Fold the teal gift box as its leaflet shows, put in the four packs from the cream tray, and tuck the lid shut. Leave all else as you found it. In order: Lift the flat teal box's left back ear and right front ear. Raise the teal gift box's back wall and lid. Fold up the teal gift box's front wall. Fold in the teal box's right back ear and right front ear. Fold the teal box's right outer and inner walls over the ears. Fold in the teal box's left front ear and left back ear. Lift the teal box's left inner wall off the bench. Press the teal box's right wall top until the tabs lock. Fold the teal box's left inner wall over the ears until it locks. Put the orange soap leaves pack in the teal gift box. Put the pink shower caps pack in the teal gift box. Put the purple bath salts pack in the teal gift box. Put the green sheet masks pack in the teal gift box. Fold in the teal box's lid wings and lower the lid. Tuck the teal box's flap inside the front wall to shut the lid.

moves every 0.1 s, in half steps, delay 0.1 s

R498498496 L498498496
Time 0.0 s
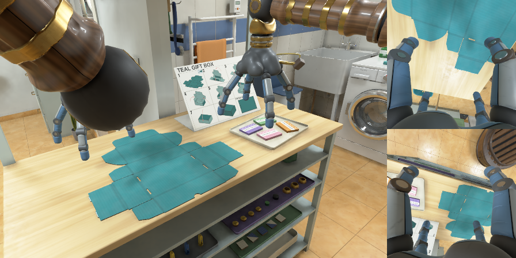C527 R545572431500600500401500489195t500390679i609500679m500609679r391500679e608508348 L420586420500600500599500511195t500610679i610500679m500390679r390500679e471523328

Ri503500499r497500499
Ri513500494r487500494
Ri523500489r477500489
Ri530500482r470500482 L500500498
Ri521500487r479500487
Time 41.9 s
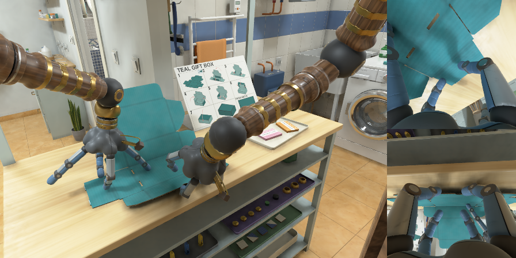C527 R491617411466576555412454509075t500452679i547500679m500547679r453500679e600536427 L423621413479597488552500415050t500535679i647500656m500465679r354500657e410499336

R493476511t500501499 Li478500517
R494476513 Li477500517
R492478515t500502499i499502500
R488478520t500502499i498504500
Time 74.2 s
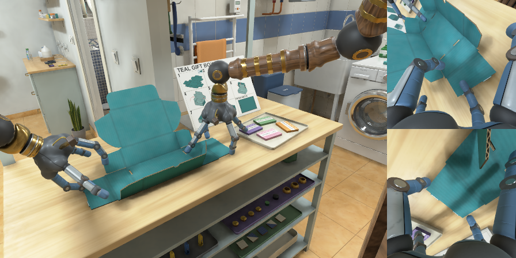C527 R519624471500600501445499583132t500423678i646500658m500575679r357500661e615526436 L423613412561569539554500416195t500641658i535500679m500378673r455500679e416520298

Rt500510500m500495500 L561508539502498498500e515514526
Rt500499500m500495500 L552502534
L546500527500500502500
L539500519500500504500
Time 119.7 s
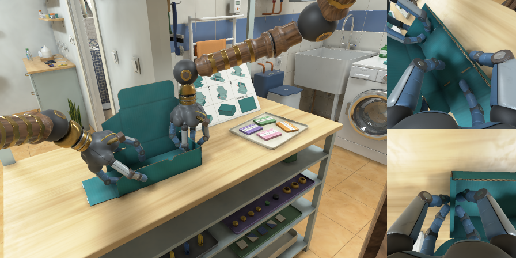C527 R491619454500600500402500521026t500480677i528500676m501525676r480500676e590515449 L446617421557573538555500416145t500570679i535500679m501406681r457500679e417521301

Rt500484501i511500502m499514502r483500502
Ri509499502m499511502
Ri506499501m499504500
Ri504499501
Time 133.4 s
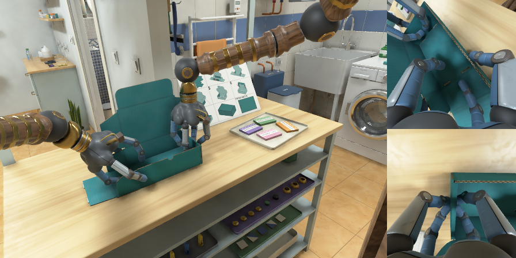C527 R492617452500600500403500522012t500486673i519502672m502518673r488498672e591515449 L446617421558573538555500416145t500570679i535500679m502405681r458499679e418521301

hold
Rt500509494i487496492
Rm496484490
hold
Ri487495492r516504489
hold
R502500500m495484489
R502502500
R502504498i488494492
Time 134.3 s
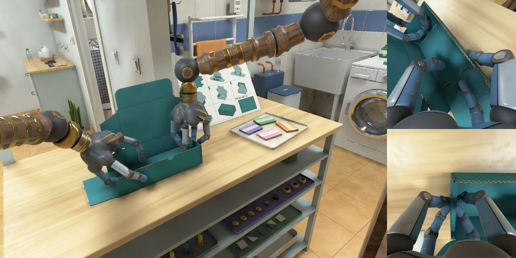C527 R492617452500600500403500522011t500487673i519501672m502518673r488498672e591515449 L446617421558573538555500416145t500570679i535500679m502405681r458499679e418521301

R502506498m495484490
R502510498i488494493r517505489
R502510498m494485490
R502510498
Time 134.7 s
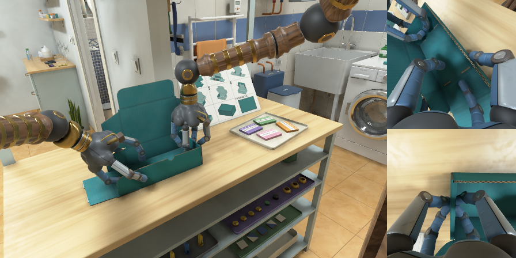C527 R492620452500600500403500522011t500486673i519501672m502517672r488498672e591516448 L446617421557573537555500416145t500570679i535500679m502405681r457499679e417521301

R500510498
R502514498
R502518498
R502522498i487499492m498485490r516502489
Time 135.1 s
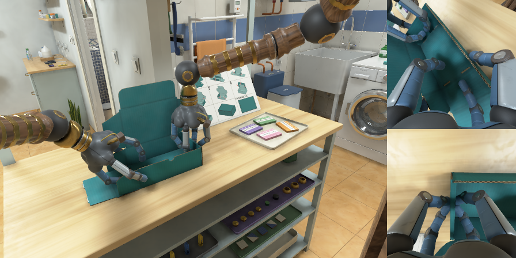C527 R492620452500600500403500522011t500486672i518501671m502517672r488498672e591516448 L446617421557573537555500416145t500570679i535500679m502405681r457499679e418521301

R502526498
R502528496
Ri489497494m496487493r514503491
R502522496
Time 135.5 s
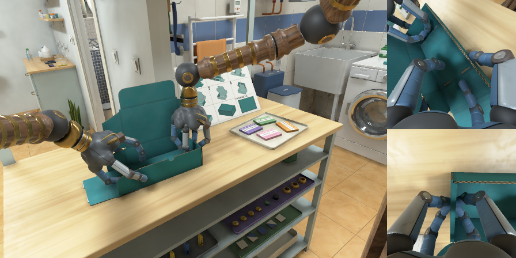C527 R492621453500600500403500522009t500487672i517503670m504515669r489497670e591516448 L446617421557573537555500416145t500570679i535500679m502405681r457499679e418521301

hold
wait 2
Rt500504497i494498497m498494497r507502496
Rt500501500i499500500m500499500r501500500
Rt500499500i501500500m500501500r499500500
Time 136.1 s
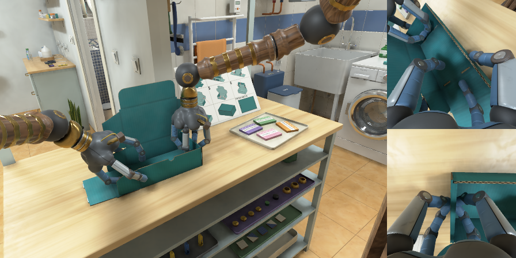C527 R492622453500600500403500522009t500486672i517503669m505515669r489497670e590516448 L446617421557573537555500416145t500570679i535500679m502405681r457499679e418521301

Rt500499500i502500500m500502500r499500500
Rt500498499i502500500m500502500r499500499
Ri503500500m500503500r498500499
R502500496t500485503i515498505m497515505r484502504
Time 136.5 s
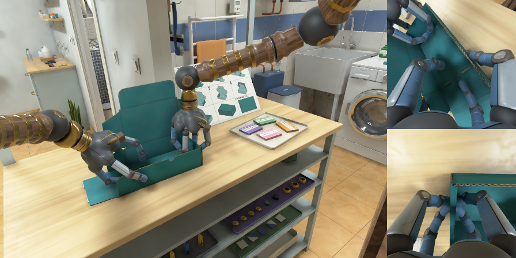C527 R492624453500600499403500522014t500483672i519504670m505517670r487496670e590517447 L446617421557573537555500416145t500570679i535500679m502406682r457499679e417521301

Rt500479506i522496508m495522508r476503507
Rt500482505i525495508m495525508r479503507
Rt500493503i512498504m495520506r490502504
Rm496515504r497501502
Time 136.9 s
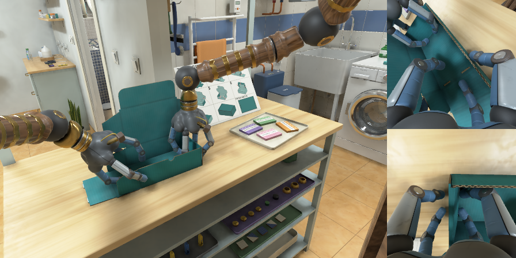C527 R492624452500600500403500522057t500463678i541500677m501539677r464499677e590517447 L446617421557573537555500416145t500570679i535500679m502406682r457499679e417521301

Ri501500502m497511504
hold
hold
Rm499506502
Ri500499500m499505502
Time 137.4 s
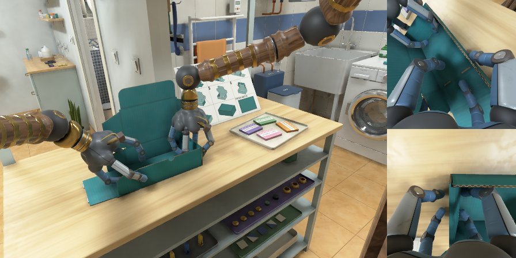C527 R492623452499600499403500522062t500463678i543500679m498545679r463500678e591517447 L446617421557573537555500416145t500570679i535500679m502406682r457499679e417521301

R502502500m500504502
R502498500i500499500m500503502
R502496500m500502502
R500496500m501500501
R500496500m501499500
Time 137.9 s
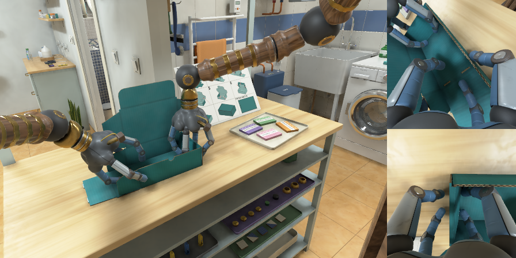C527 R492623452500600500403500522064t500463678i544500680m499547681r463500678e591517447 L446617421557573537555500416145t500570679i535500679m502406682r457499679e417521301

Ri499499499m501497499
Rm501495498
Ri498499499m501494498
Rm500495499
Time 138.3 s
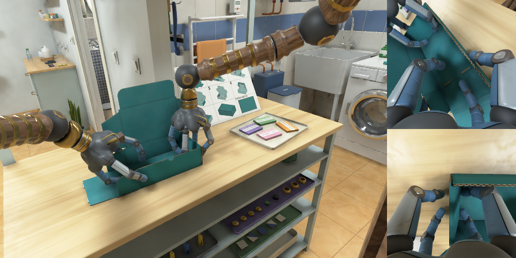C527 R492623452500600500403500522060t500463678i544500679m500543680r463500678e590517447 L446617421557573538555500416145t500570679i535500679m502406682r457499679e417521301

Rm500495499
hold
Rm500496499
Ri499500500
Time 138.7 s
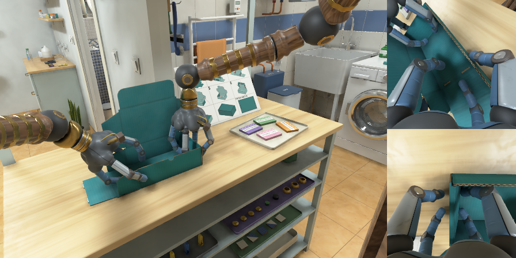C527 R492623452500600500403500522057t500463678i543499679m500540679r463500678e590517447 L446617421557573538555500416145t500570679i535500679m502406682r457499679e417521301

R502490498t500497500i502501500m499500499r497500500
R500472496
R498458496e500482516
R498456496i499500500m499501499
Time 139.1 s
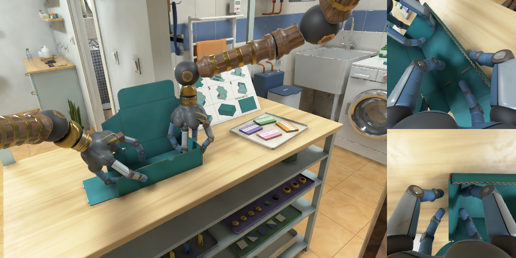C527 R492619452500600500403500522060t500461678i544500679m500540679r461500678e591516448 L446617421557573538555500416145t500570679i535500679m502406682r457499679e417521301

R498456498i497500500
R498456496i496500500m499500500
R498452496498500504500
R500446500493500509500m500499501
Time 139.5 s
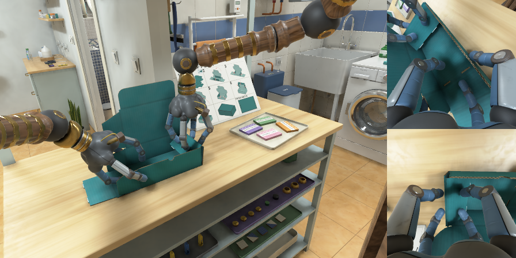C527 R491607451498600499403499522061t500460678i541500679m499541678r460500679e593512451 L446617421557573538555500416145t500570679i535500679m502406682r457499679e417521301

R502456500493500509500i499500500
R502480500497500504500
hold
hold
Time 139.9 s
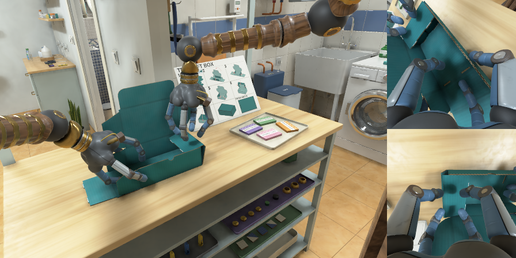C527 R491601451494600496403495522060t500460678i540500679m499540679r460500678e597511452 L446617421557573538555500416145t500570679i535500679m502406682r457499679e417521301

hold
hold
R500498498495500509500t500502500i498500500m501497500r502500500e514502498
R498496496490500517500t500504500i495500500m501495500r504500500
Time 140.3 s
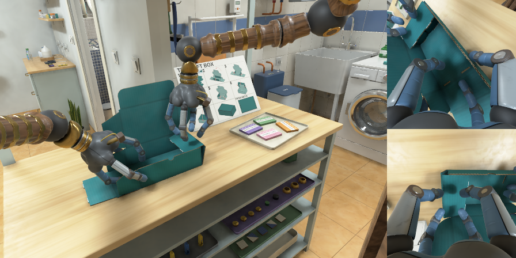C527 R490602451494600496403495522060t500460678i540500679m500540679r460500678e597511452 L446617421557573538555500416145t500570679i535500679m502406682r457499679e417521301

R500498498492500513500m500495500
R500498498495500507500t500504500i495500500m500495500r504500500
Rt500504500i495500500m500495500r504500500
Rt500504500i495500500m500495500r504500500
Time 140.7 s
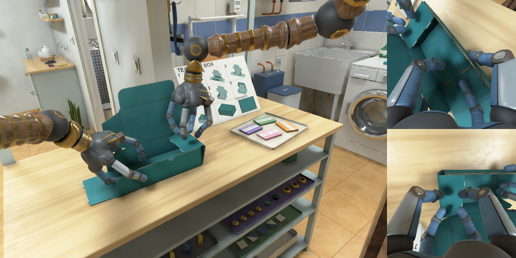C527 R490601451485598490403488523047t500466678i534500679m500533679r465500679e602513450 L446617421557573538555500416145t500570679i535500679m502406682r457499679e417521301

Rt500504500i495500500m500495500r504500500
Rt500504500i495500500m500495500r504500500
Rt500504500i495500500m500494500r504500500
Rt500504500i495500500m500494500r504500500
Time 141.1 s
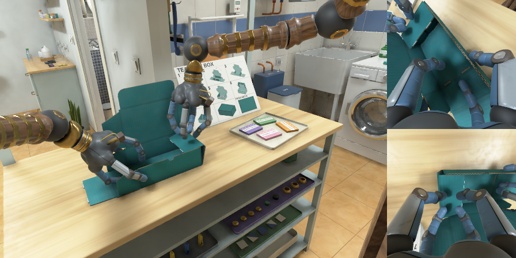C527 R489601451485598490403488523038t500471678i528500679m500528679r469500679e602513450 L446617421557573538555500416145t500570679i535500679m502406682r457499679e417521301

Rt500504500i495500500m500494499r505500500
Rt500504500i495500500m500494499r505500500
Rt500504500i495500500m500495500r505500500
Rt500504500i494500500m500496500r505500500
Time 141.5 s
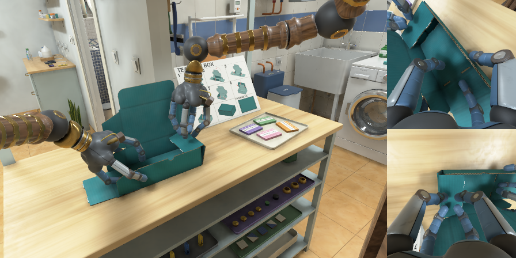C527 R489601451485598490403488523024t500476678i522500679m500520679r476500679e602513450 L446617421557573538555500416145t500570679i535500679m502406682r457499679e417521301

Rt500504500i494500500m500495500r505500500
Rt500504501i494500500m500495500r505500500
Rt500504500i494500499m500495500r505500500
Rt500505500i494500499m500495500r505500500
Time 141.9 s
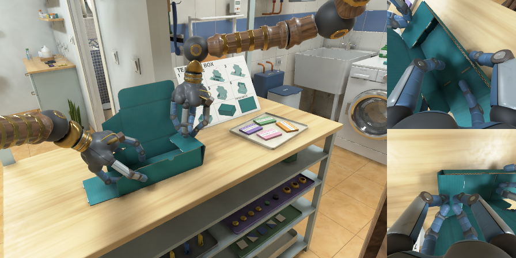C527 R489601451485598490403488523015t500481679i516500679m500515679r481500679e602513450 L446617421557573538555500416145t500570679i535500679m502406682r457499679e417521301

Rt500505500i494500500m500494500r506500500
Rt500505500i495500500m500494500r506500500
Rt500505500i494500499m500493499r506500499
Rt500506500i494500499r507500500
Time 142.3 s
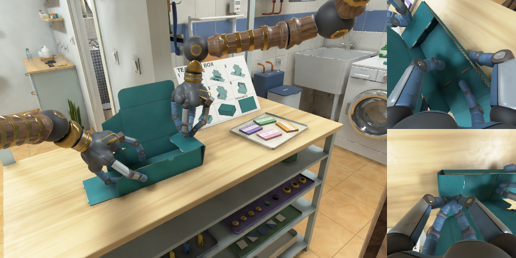C527 R489601451485598490403488523005t500487679i511500680m500511681r486500680e602513450 L446617421557573538555500416145t500570679i535500679m502406682r457499679e417521301

R506500501498500504500t500506499r507500499
R513502506493500511500t500504498i494500497m501493497r505501497
R519502510490500517500t500507497i490500495m500490495r509500495
R519500510488500518500t500507497r509500495
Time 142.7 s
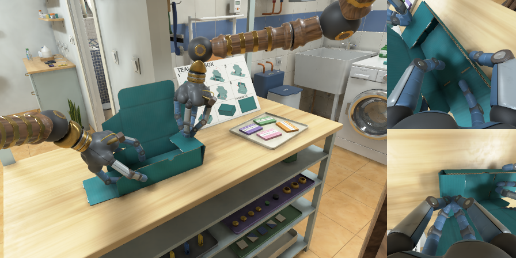C527 R491601452480597487404484523003t500488680i511500681m500511681r488500681e606514449 L446617421557573538555500416145t500570679i535500679m502406682r457499679e417521301

R515500508492500515500t500507497i490500495
R509502505495500509500
R504506500497500504500t500506497i491499495
R502510498i491500495
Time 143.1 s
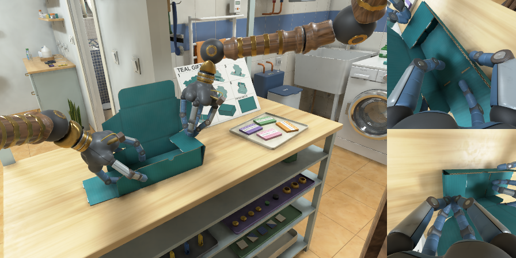C527 R493602453471594482406476524002t500489681i511500681m499511681r488500681e614517445 L446617421557573538555500416145t500570679i535500679m502406682r457499679e417521301

R502512498t500505497m500491495r508500496
R502512500t500505496
R502516500t500507495i487500493m500487492r512500493
R500518500t500516490i475500483m500474483r524500484e490500503
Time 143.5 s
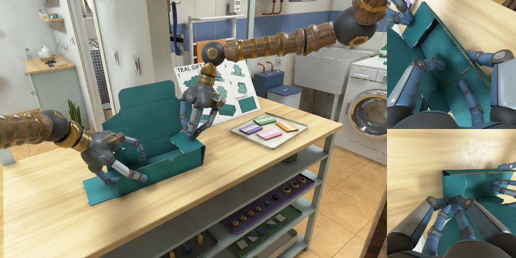C527 R493604453471594481406475525001t500490679i510501681m500511681r489500680e614518444 L446617421557573538555500416144t500570679i535500679m502406682r457499679e417521301

R500520500t500524485i464499473m500463473r534499475
R500522500t500524484i462499472m500462471r535499474
R500526498t500523485
R498528498
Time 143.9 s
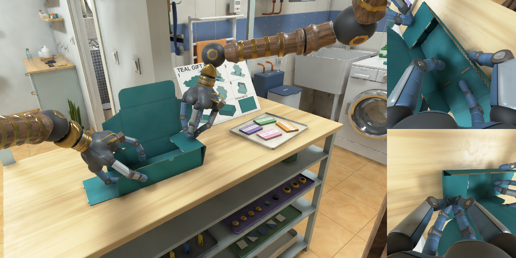C527 R494605453471594482406475525000t500492678i509501680m500511681r491501679e614518445 L446617421557573538555500416144t500570679i535500679m502405682r457499679e417521301

R498532498
R498536498
R498540498
R496542497
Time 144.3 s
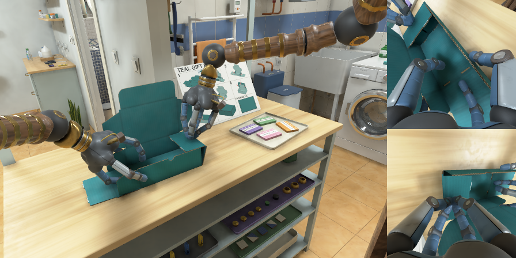C527 R494605453471594482406475525000t500493678i509502680m500511681r491502678e614518445 L446617421557573538555500416144t500569679i535500679m501405681r457499679e418521302

R496542497
hold
hold
R496526497t500518487i467498475m500466475r529498479
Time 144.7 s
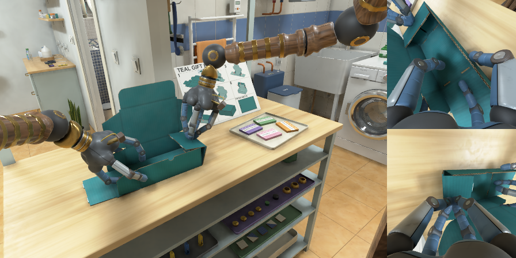C527 R494606453470594482406475525000t500493678i510502680m500511681r491502678e614518445 L446617421557573538555500416144t500569679i535500679m501405681r457498679e418521302

R498512496t500496498i490498489m500489489r506498492
R498496496t500475501i521499497m500522499r480498501
R502480498498500502500t500470502i534499500m500534502r467499502
R506470499t500468503m500527501r471500502 Lt500499501r496501500
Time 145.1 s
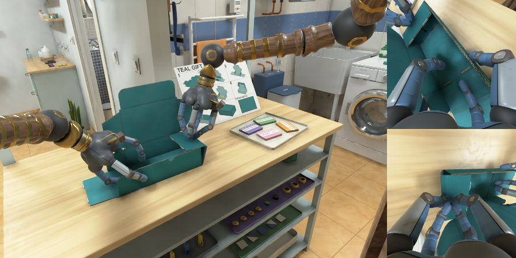C527 R493605453471594481406476525019t500480677i518500676m500519678r482500677e614518445 L445617422557573537555500416144t500570679i535500679m502406682r458500679e417522301

R508468501498500504500t500480501i519500502m500518500r481500501 Lr494501500
R510478503497500504500t500492500 Lt500497501r492501500
R513488505497500504500t500499500r496500500e512492503 Lt500495500r490501501
R515496506t500502500 Lt500494499r488501502
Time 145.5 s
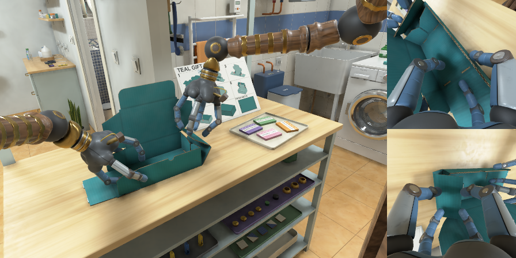C527 R495599454468593480407473525070t500454679i543500679m500543679r457500679e618517445 L446617422557573538555500416145t500571680i535500679m502407682r458500677e417522301

R517500508498500502500 Lt500493498
R517502508
R517502508498500502500
R515502510498500502500
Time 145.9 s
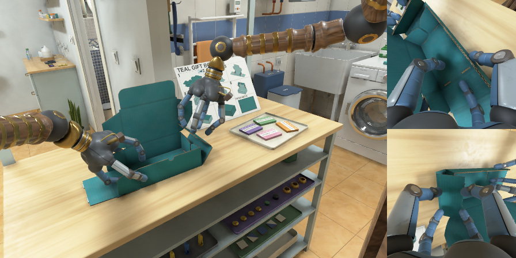C527 R499599456466592479408472526069t500456679i544500679m500544679r456500679e622517444 L446617422557573538555501416144t500570678i535500679m501406682r457500677e418522301

R515500508498500502500
R515500506498500502500
R513500506
R509500505
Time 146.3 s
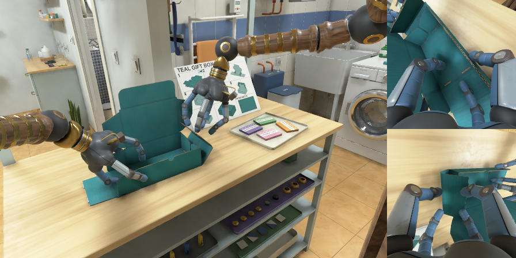C527 R502599458465591478408471526069t500456679i544500679m500544679r456500679e624517443 L446617422557573538555501416144t500570678i535500679m501406682r457500677e418522301

R504500502
hold
R500500498500500502500
hold
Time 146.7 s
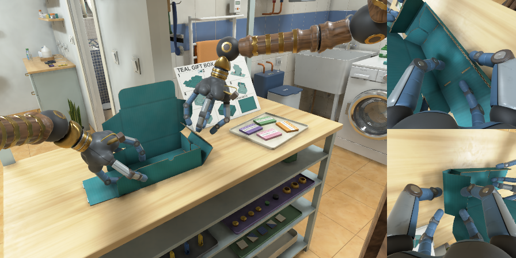C527 R502599459465591478408470526069t500456679i544500679m500544679r456500679e625517443 L446617422557573538555501416144t500570678i535500679m501406682r457500677e418522301

hold
R502498498 Lt500499501r497500502
Lr498500502
Lt500498501
Lt500496501r495500502
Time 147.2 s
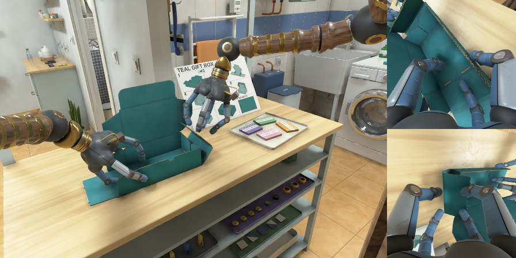C527 R502599459464590478408470526069t500456679i544500679m500544679r456500679e626517442 L445617422557573538555500416145t500571679i535500679m502406682r458500678e417522301

Lt500495500r493500503
Lt500494499r490500503
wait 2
R515512508492500513500
R530524516483500526500
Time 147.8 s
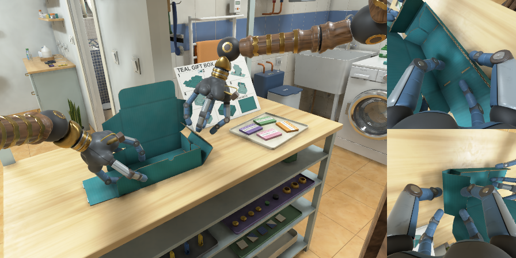C527 R502599459463590477409469526069t500456679i544500679m500544679r456500679e626517442 L446617421557573538555500416144t500570679i535500679m502406682r457500679e417521301

R537528520480500531500 Lt500499499r497500499
R532528518482500530500 Lr495501499
R520528512483500526500 Lt500498499r494501499
R506528503487500522500 Lt500496499r491501501
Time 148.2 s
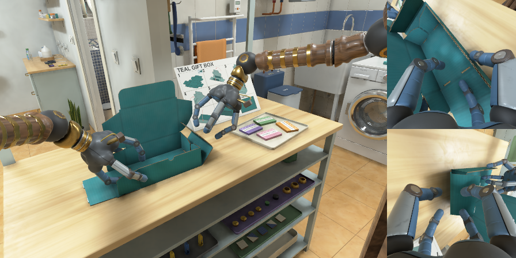C527 R509605463444575465417453532069t500456679i544500679m500544679r456500679e632524432 L446617422557573538555500416145t500571679i535500679m502406682r458500677e418522301

R493526493490500517500e478522483 Lt500495500r489501502
R484522488494500513500 Lt500494500r488501503
R478516483497500506500
R474508481498502502500
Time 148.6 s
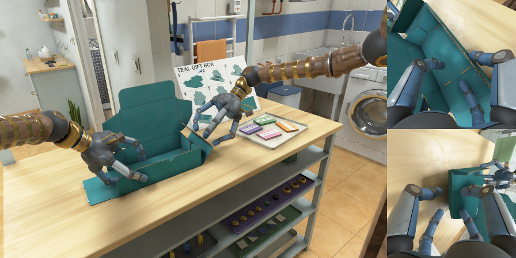C527 R506611461435565459424446535069t500456679i544500679m500544679r456500679e627531426 L446617422557573538555501416144t500571679i535500679m501406682r458500677e418522301

R471502479
R471500479502500498500
R469496480503500496500
R469494480505500493500e486492518
